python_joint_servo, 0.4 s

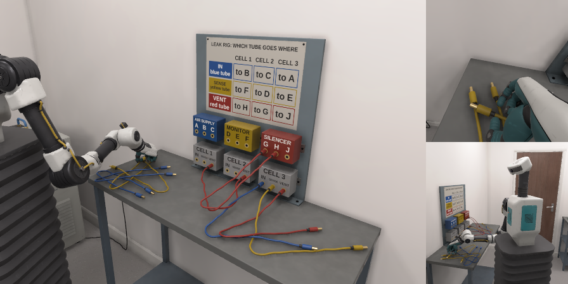R joints -2 20 100 10 -55 53, 478 -341 22, 26 33 -91, 78 -62 0, 11, tips 17 29 106, 18 65 108, 7 43 74, -10 41 66, -22 39 59. Torso joints 442. Base. Camera -758 -977 636, 91 23 -36, 25 -97 1
arm.servo_j([-0.031, 0.350, 1.739, 0.166, -0.954, 0.925])
arm.gripper.move(0.011)
arm.move_thumb(0.017, 0.029, 0.106)
arm.move_index(0.018, 0.065, 0.108)
arm.move_middle(0.007, 0.043, 0.074)
arm.move_ring(-0.010, 0.041, 0.066)
arm.move_little(-0.022, 0.039, 0.059)
torso.move(0.442)
base.move(0.000, 0.000, 0.000)

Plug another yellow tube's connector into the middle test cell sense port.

arm.servo_j([-0.015, 0.298, 1.651, 0.133, -0.881, 0.903])
arm.move_index(0.017, 0.066, 0.107)
arm.move_middle(0.007, 0.043, 0.073)
arm.move_little(-0.021, 0.039, 0.059)
